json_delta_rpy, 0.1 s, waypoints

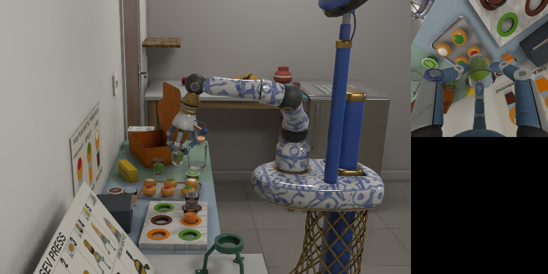R 537 249 193, 25 -6 -97, 93 30 22, 44, tips 0 -30 146, 27 15 146, -25 15 146. Base. Camera 510 1864 747, -4 -95 -30, -100 4 1

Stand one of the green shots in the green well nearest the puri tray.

{"arm": {"position": {"x": 29.7, "y": 71.8, "z": -11.1}, "rotation": {"roll": 0.3, "pitch": -0.4, "yaw": 6.0}, "grip": 0.21, "thumb": {"thumb_x": 0.0, "thumb_y": 8.2, "thumb_z": -2.5}, "index": {"index_x": -11.0, "index_y": -6.0, "index_z": -3.0}, "middle": {"middle_x": 8.0, "middle_y": -5.0, "middle_z": -2.0}}, "base": {"forward": 0.1, "left": 0.7, "turn_left": 0.0}}
